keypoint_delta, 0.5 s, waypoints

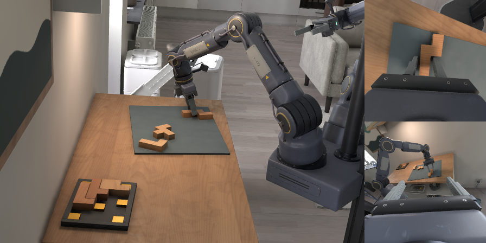R 521 465 2117, -87 27 -40, -33 28 90, 110. L 91 752 1935, 30 95 8, 28 0 -96, 40. Base. Camera 1597, 3 38 92, 100 -7 0

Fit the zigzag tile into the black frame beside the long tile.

R500500500 L501494500491500524505500476 B500500500
